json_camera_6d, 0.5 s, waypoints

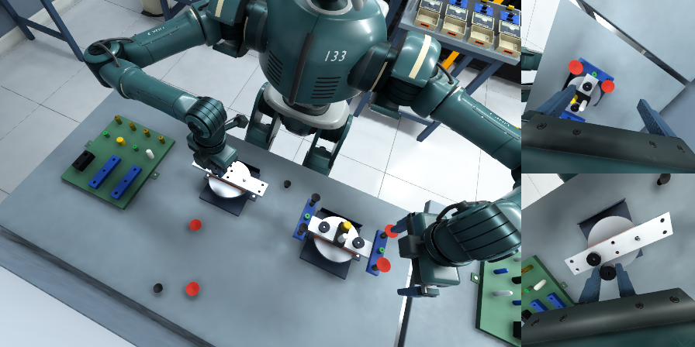R -115 -12 704, -6 45 89, 80 55 -23, 27. L 279 170 540, -5 45 89, -11 88 -45, 110. Base. Camera 757, 6 -46 -89
{"right": {"position": [-0.115, -0.012, 0.704], "rotation": [0.596, -0.699, 0.395, 0.800, 0.555, -0.228], "gripper": 0.027}, "left": {"position": [0.279, 0.170, 0.540], "rotation": [0.993, 0.117, -0.007, -0.108, 0.884, -0.455], "gripper": 0.110}, "base": [0.000, 0.000, 0.000]}

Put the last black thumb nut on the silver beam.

{"right": {"position": [-0.094, -0.010, 0.700], "rotation": [0.424, -0.797, 0.430, 0.904, 0.400, -0.152], "gripper": 0.015}, "left": {"position": [0.279, 0.169, 0.540], "rotation": [0.993, 0.117, -0.007, -0.108, 0.884, -0.454], "gripper": 0.110}, "base": [0.000, 0.000, 0.000]}
